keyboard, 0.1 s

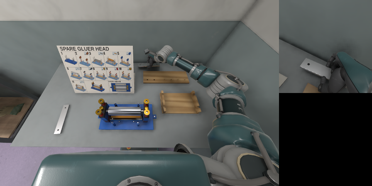R 63 522 554, -33 95 -1, -2 0 100, 18, tips 18 24 107, 17 68 108, 6 45 63, -10 43 56, -22 42 51. Base. Head 0 60. Camera 553, 0 86 50, 100 0 0

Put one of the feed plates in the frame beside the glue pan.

> x15 index 0 -1 -1
